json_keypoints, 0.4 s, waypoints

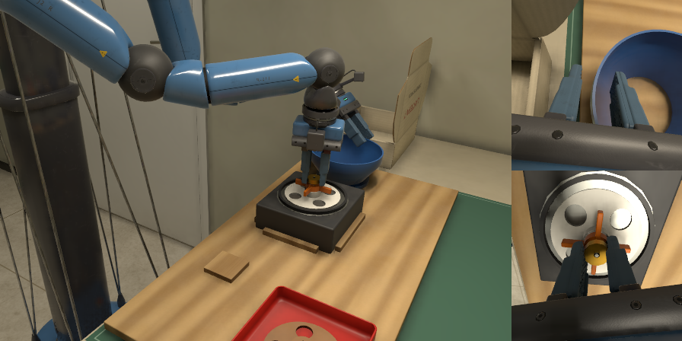R 520 186 124, 0 0 -100, 94 34 0, 25. L 502 491 102, 74 -5 -67, -6 -100 0, 35. Base. Camera 882 -565 557, -50 74 -46, 82 57 2
{"right": {"points": [519.7, 186.4, 243.6, 498.5, 178.8, 123.6, 540.7, 194.1, 123.6]}, "left": {"points": [413.1, 496.4, 182.8, 500.3, 463.6, 102.5, 503.8, 518.0, 102.5]}, "base": [0.0, 0.0, 0.000]}

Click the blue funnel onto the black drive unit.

{"right": {"points": [519.9, 185.6, 243.3, 509.9, 183.9, 123.3, 529.6, 187.2, 123.3]}, "base": [0.0, -0.1, 0.000]}
